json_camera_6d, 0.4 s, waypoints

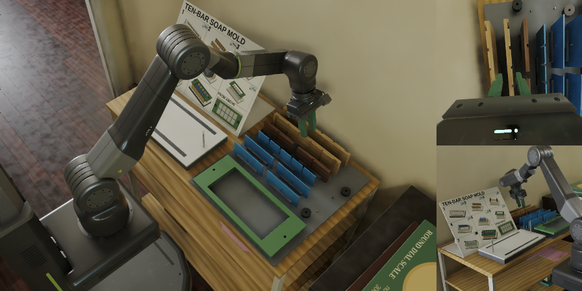R 279 -48 1326, 22 78 59, -75 52 -41, 29. Base. Camera 1824, 0 -63 -78
{"arm": {"position": [0.279, -0.048, 1.326], "rotation": [0.622, 0.354, -0.698, -0.753, 0.516, -0.409], "gripper": 0.029}, "base": [0.000, 0.000, 0.000]}

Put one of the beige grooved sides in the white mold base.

{"arm": {"position": [0.276, -0.022, 1.356], "rotation": [0.622, 0.355, -0.698, -0.753, 0.516, -0.409], "gripper": 0.029}, "base": [0.000, 0.000, 0.000]}
